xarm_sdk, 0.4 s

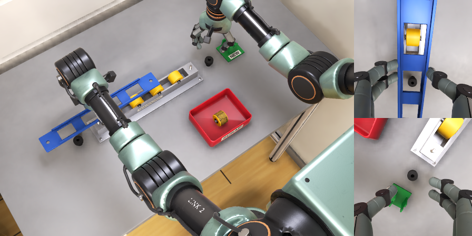R 598 -185 107, 0 0 -100, 84 54 0, 52, tips 0 -35 146, 12 34 147, -12 34 147. L 619 210 115, 0 -5 -100, -100 5 0, 41, tips 0 29 144, 12 -29 146, -12 -29 146. Base. Camera 113 372 1127, 32 -29 -90, -62 -78 3
right.set_servo_cartesian([597.5, -185.4, 106.7, -179.9, -0.2, 123.0])
right.set_gripper_position(348)
right.move_thumb(0.0, -34.9, 145.6)
right.move_index(11.5, 33.8, 146.9)
right.move_middle(-11.5, 33.7, 146.7)
left.set_servo_cartesian([618.7, 210.5, 114.8, -179.9, -3.1, -93.0])
left.set_gripper_position(276)
left.move_thumb(0.0, 28.6, 144.4)
left.move_index(11.5, -29.3, 146.1)
left.move_middle(-11.5, -29.5, 145.9)
base.move(0.0, 0.0, 0.0)

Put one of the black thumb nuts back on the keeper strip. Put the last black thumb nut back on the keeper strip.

right.set_servo_cartesian([597.2, -185.3, 106.7, -179.8, -0.2, 141.7])
right.set_gripper_position(345)
right.move_thumb(0.0, -34.1, 145.0)
right.move_index(11.5, 34.8, 146.7)
right.move_middle(-11.5, 34.0, 146.7)
left.set_servo_cartesian([617.8, 180.6, 112.1, -179.9, -3.1, -93.0])
left.set_gripper_position(175)
left.move_thumb(0.0, -10.6, 126.2)
left.move_index(11.5, 5.4, 131.3)
left.move_middle(-11.5, 5.5, 132.2)
base.move(-0.1, 0.2, 0.0)
